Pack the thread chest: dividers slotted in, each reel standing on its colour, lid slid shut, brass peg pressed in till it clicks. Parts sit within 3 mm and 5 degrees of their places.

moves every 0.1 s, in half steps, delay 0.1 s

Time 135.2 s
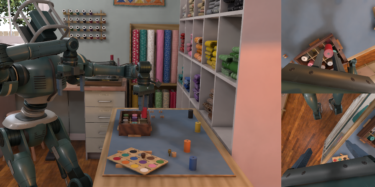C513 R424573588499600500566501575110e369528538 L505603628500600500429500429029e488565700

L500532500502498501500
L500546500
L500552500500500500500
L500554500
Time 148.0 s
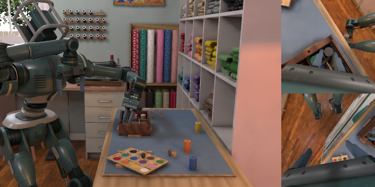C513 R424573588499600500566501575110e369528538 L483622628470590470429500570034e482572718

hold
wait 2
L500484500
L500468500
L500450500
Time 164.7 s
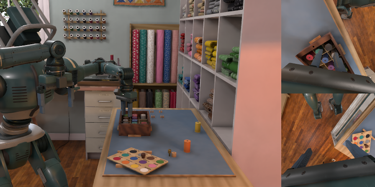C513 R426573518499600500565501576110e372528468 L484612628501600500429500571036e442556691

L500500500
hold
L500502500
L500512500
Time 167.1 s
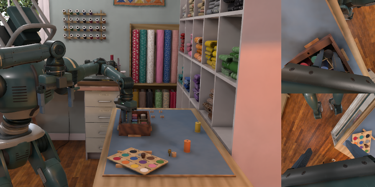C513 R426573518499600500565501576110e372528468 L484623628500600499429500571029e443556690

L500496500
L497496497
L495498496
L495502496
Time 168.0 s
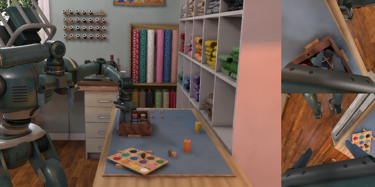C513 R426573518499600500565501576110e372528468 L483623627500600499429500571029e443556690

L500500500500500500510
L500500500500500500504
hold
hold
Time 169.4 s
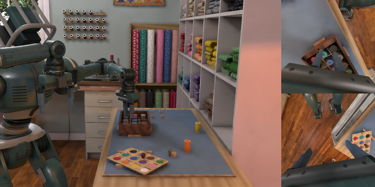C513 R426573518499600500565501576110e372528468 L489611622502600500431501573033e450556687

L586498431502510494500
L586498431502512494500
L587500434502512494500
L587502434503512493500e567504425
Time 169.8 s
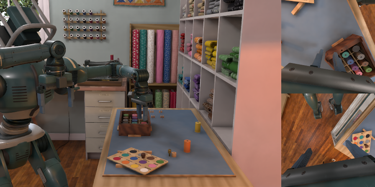C513 R426573518499600500565501576110e372528468 L507610607504600502437501578033e469558673

Re500500500 L587502434505512493500e561498419
L587502434505512493500
L587504434503512493500
L587506434503510493500
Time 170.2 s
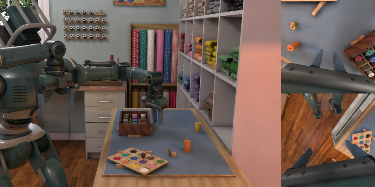C513 R426574518499600500565501576110e372528468 L525610593508600504444501583033e482558656

L586508435504510495500
L586508435504512495500
L580510441505512493500
L568510450503510493500
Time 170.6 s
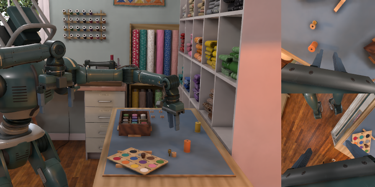C513 R426573518499600500565501576110e372528468 L543612578512599506451500587033e490559634

L551512464502506494500
L535512477501504496500
L519508490
hold
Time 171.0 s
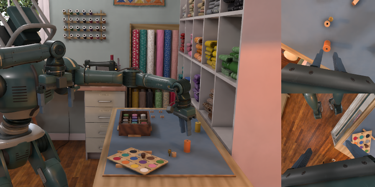C513 R426574518499600500565501576110e372528468 L554614569515599507456500590033e491560618

hold
hold
L502510501500500500511
L502522501
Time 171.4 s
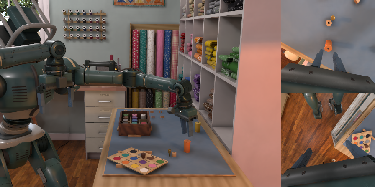C513 R426573518499600500565501576110e372528468 L555614569516599507456500590033e491560617

L500530500
L500532500
L500530500
L500524500
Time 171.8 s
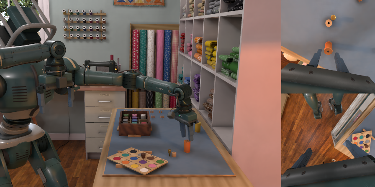C513 R426573518499600500565501576110e372528468 L555620569515599507456500590044e491562617

L500520500
L501514498
L500508500
hold
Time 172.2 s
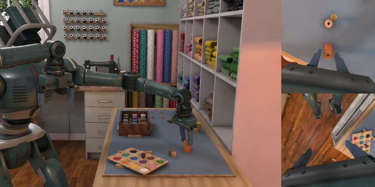C513 R426573518499600500565501576110e372528468 L555624569515599507456500590044e491564616

hold
hold
L500500500500500500460
L500500500500500500460
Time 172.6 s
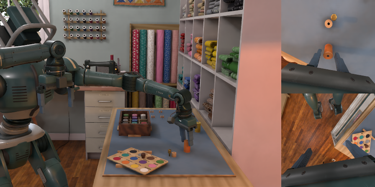C513 R426573518499600500565501576110e372528468 L555625569515599507456500590043e491564616

L500500500500500500461
hold
hold
hold
L500478500
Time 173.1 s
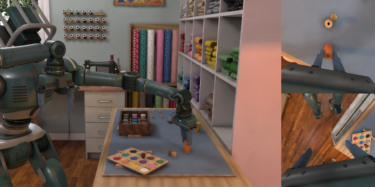C513 R426573518499600500565501576110e372528468 L555625569516599507456500590029e491564616

L499456504
L489440517
L475436535500502500500
L460442557500506500500
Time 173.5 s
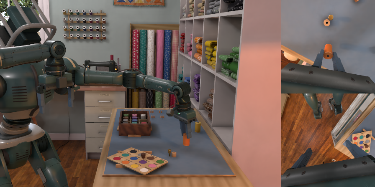C513 R426574518499600500565501576110e372528468 L553615571516598507456501590029e491561619

L449454574499506502500
L443468583499506502500
L440474584499506502500
L438480585502506501500
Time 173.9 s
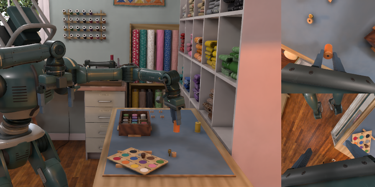C513 R426574518499600500565501576110e372528468 L543606587516598506461501592029e488558641

L438484585502506501500
L440488586499508502500
L439490588499508502500
L437492587501506503500
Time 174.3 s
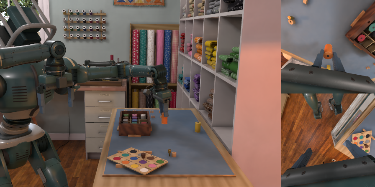C513 R426574518499600500565501576110e372528468 L530603605517598505465501594029e478557661

L436494589501506503500
L439496588499508502500
Re498500499 L440498586500508500500e417508566
L445502577502506501500e420512554
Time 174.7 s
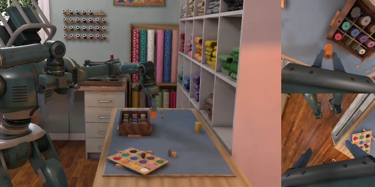C513 R426573518499600500565501576110e372528468 L517602624517599504470501596029e463557679

L452506565502504501500e429510543
L465508549e445506530
L478508534499502502500
L489506517
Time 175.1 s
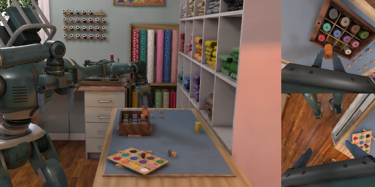C513 R426574518499600500565501576110e372528468 L508603637517598504473500596029e448559688

hold
hold
hold
L502514501
L502530501
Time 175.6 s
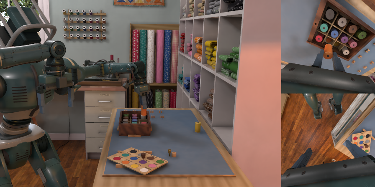C513 R426573518499600500565501576110e372528468 L507603638516599504474501596029e445559689

L500546500
L500552500
L499554502
L500550500
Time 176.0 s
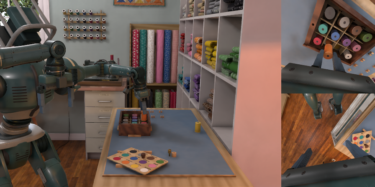C513 R426573518499600500565501576110e372528468 L507612638516599504474500596029e445558690

L500542500
L500532500
L500522500
L500516500
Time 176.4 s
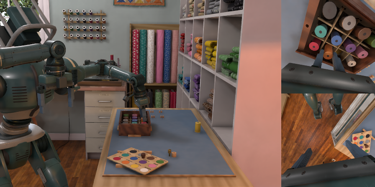C513 R426573518499600500565501576110e372528468 L507621638516599504473501596029e445558689

L501510498
hold
hold
hold
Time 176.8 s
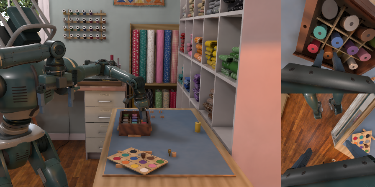C513 R426573518499600500565501576110e372528468 L507624638516599504473501596029e445558689

L500502500500500500510
L500502500500500500507
L500500500
Le499506502
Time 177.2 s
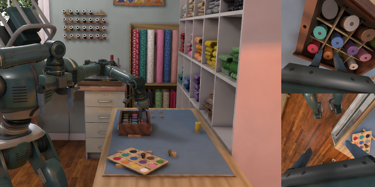C513 R426574518499600500565501576110e372528468 L507624638516599504473501596036e446558689

hold
hold
hold
hold
L500484500
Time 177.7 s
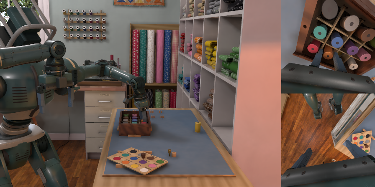C513 R426573518499600500565501576110e372528468 L507624638516599504473501596036e445558689

L500466500
L501450498
L504444500
L529448499501498496500
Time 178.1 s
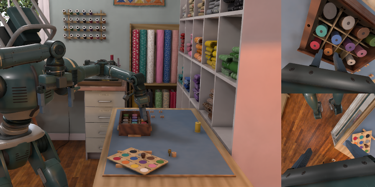C513 R426573518499600500565501576110e372528468 L508618638516599504473501596036e445558689

L557458497503496493500
L581472496506494490500
L594486497507492488500
L601496495505492487500
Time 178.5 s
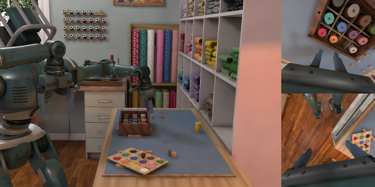C513 R426573518499600500565501576110e372528468 L518608638521598506471500596036e452558686

L603502496505492487500
L602504498506492485500
L602506498506494485500
L602510498506494485500
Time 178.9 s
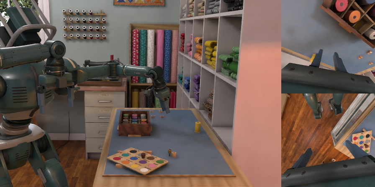C513 R426573518499600500565501576110e372528468 L540608636529595512465499594036e464558677

L603512496506492485500e555500444
L602514498506492485500e552496439
L600514497506494485500e549500436
L590516497506494485500e545504436
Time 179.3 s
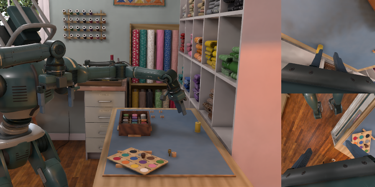C513 R426573518499600500565501576110e372527468 L561610635537591517460499592036e476558665

L576516498505496487500
L556514499504496491500
L537516500503498493500
L520510499
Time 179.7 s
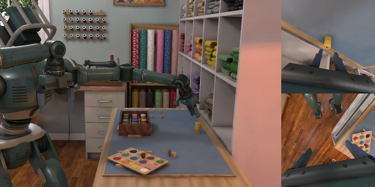C513 R426573518499600500565501576110e372528468 L577613634543588521457500590036e484559652

hold
hold
hold
L501508503500500500508
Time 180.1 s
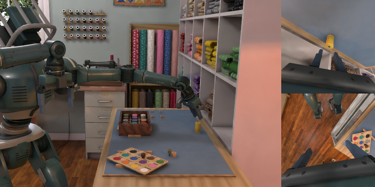C513 R426573518499600500565501576110e372528468 L580615634545587522457500590036e485560650

L501518503
L500526500
L501530498
L500528500
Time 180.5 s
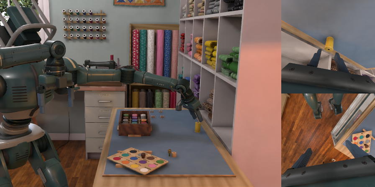C513 R426573518499600500565501576110e372528468 L580619634545587521457500590044e485561649

L500524500
L500520500
L500516500
L500508500
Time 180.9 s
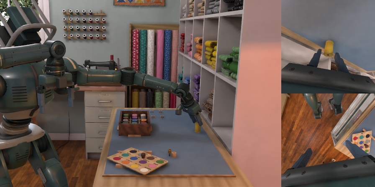C513 R426573518499600500565501576110e372528468 L580624634545587521456500590044e485563648

hold
hold
L500500500500500500460
L500500500500500500460
L500500500500500500460
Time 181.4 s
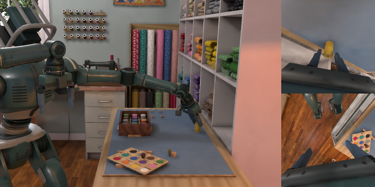C513 R426573518499600500565501576110e372528468 L580624634545587521456501590039e485563648

L500500500500500500466
hold
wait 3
L500480500
L496456500
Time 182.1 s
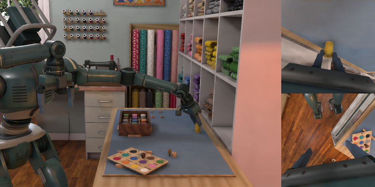C513 R426573518499600500565501576110e372528468 L580624634545587521456501590029e485563648

L479438504
L457434511500502500500
L433440516500506500500
L413452519499508502500
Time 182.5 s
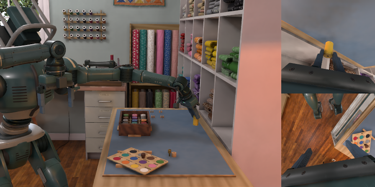C513 R426574518499600500565501576110e372528468 L575613635546586521457500590029e482559655

L399466520499506502500
L397474519499506502500
L397480521499508502500
L394484522499508502500
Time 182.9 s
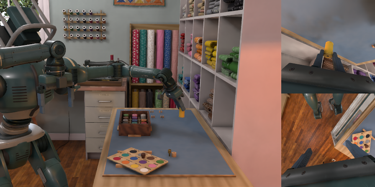C513 R426573518499600500565501576110e372528468 L556605640547586519462501592029e468558674

L392488521499508502500
Re500500500 L393492520499508502500e415510552
L392494521500508500500e411512544
L395498520500508500500e404510541
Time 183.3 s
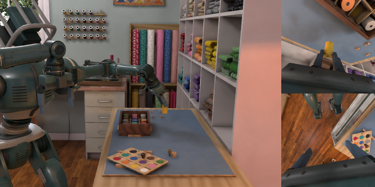C513 R426574518499600500565501576110e372528468 L533601645548586516468501595029e450558687

L404502520499506502500e413506530
L416504516499506502500e418506523
L439508512e438502514
L460510510e458502507
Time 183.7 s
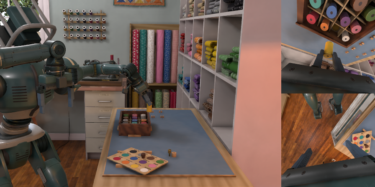C513 R426573518499600500565501576110e372527468 L513601649549586513472501596029e431560694

L481508505501502503500
hold
L500502500500500500500
L500500500
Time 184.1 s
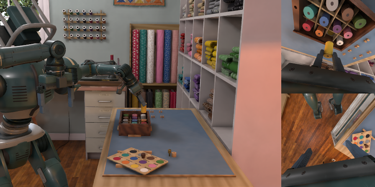C513 R426573518499600500565501576110e372527468 L507603650548587513474500597029e426560695

hold
L500502500
L500516500
L499532502
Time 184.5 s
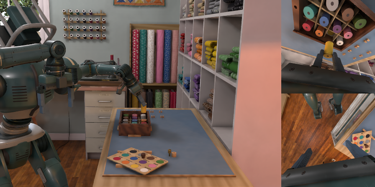C513 R426574518499600500565501576110e372527468 L507603650548587513474501596029e426561695

L499544502
L500550500e500502500
L500554500e503506499
L500552500e502504501
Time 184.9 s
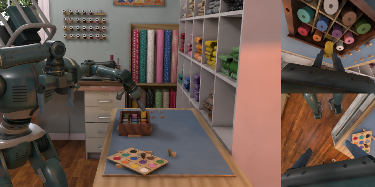C513 R426574518499600500565501576110e372528468 L507611651548587513473501596029e425560695

L500542500
L498532499
L498522499
L501516498
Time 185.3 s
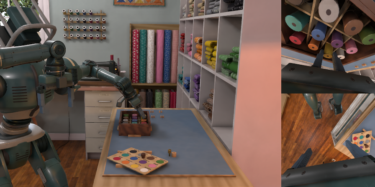C513 R426573518499600500565501576110e372528468 L507621650548587513473501596029e426560695

hold
L500504500
L500502500
hold
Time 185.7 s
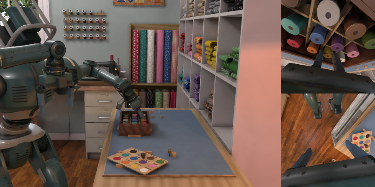C513 R426573518499600500565501576110e372528468 L507623650549587512474501596029e427560695

hold
L500502500500500500510
L500502500500500500507
hold
hold
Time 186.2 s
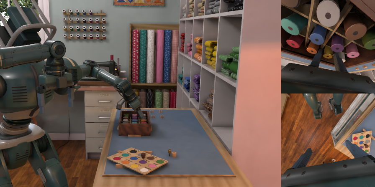C513 R426574518499600500565501576110e372528468 L507623650548587513473501596036e427560695

hold
hold
L500482500
L500464500e490500503
L497448501e486504503
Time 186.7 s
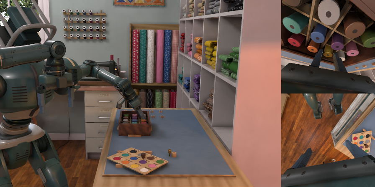C513 R426573518499600500565501576110e372528468 L507621650548587513474501596036e427560695

L498444495e496502500
L499458465496496505500e527502496
L502478432493490508500e568498486
L502492408492488510500e591502478
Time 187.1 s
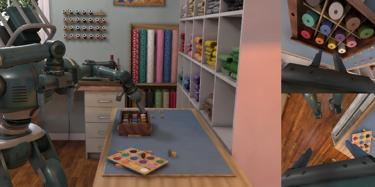C513 R426573518499600500565501576110e372528468 L507611646546588512472502596036e427561695

L502498399489486511500
L500502397488486513500
L500504397490486513500
L501504395490486513500
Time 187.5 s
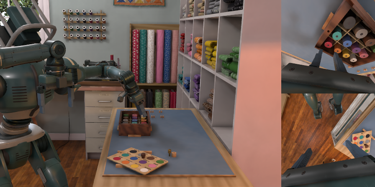C513 R426573518499600500565501576110e372528468 L507611625538592510462506592036e448560688

L501506395491486512500
L500506397491486512500
L500506397491486512500
L500506397490486513500
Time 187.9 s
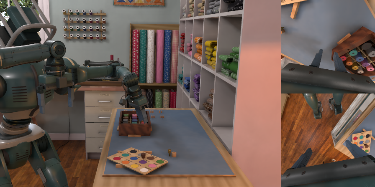C513 R426573518499600500565501576110e372528468 L506612603528596508451507587036e468558673

L500506397490486513500
Re500500500 L500508399491486512500e554490414
L498508398493486512500
L500506397493486512500
